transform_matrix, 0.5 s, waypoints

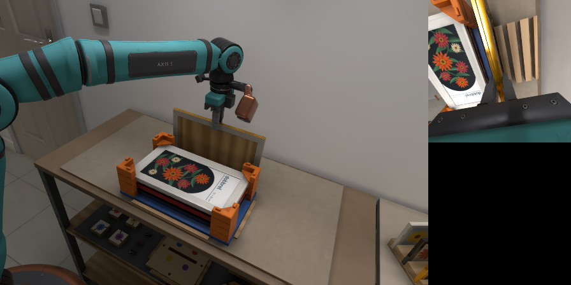R 690 -371 191, 0 0 -100, 100 -4 0, 14. Camera -10 -648 645, 76 31 -57, 42 -90 8
matrix: 0.036 0.999 0.001 0.690 0.999 -0.036 0.003 -0.371 0.003 0.001 -1.000 0.191; gripper: 0.014

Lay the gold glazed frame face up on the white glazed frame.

matrix: 0.036 0.995 0.088 0.676 0.999 -0.036 -0.004 -0.371 -0.001 0.088 -0.996 0.242; gripper: 0.000
